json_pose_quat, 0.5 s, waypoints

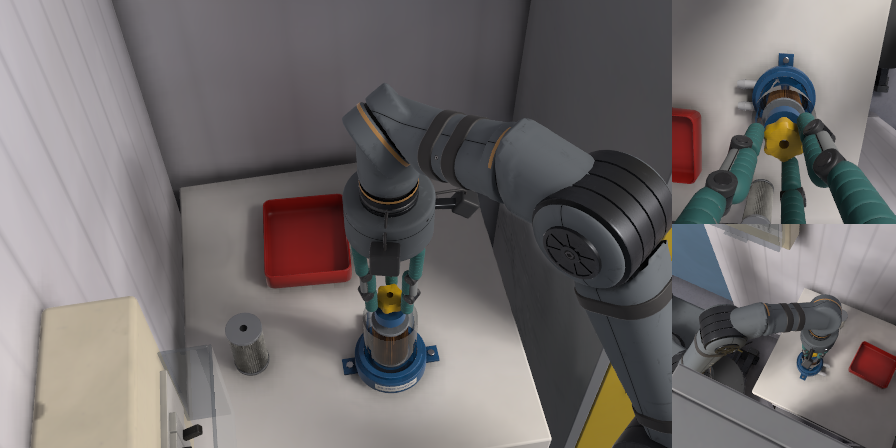R 505 218 175, 0 0 -100, -70 -72 0, 35. Camera -72 317 1089, 61 -4 -79, -14 -99 -5
{"arm": {"position": [0.505, 0.218, 0.175], "rotation": [0.001, 0.926, -0.377, 0.000], "gripper": 0.035}}

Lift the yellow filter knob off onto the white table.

{"arm": {"position": [0.505, 0.218, 0.179], "rotation": [0.000, 1.000, 0.012, 0.001], "gripper": 0.000}}
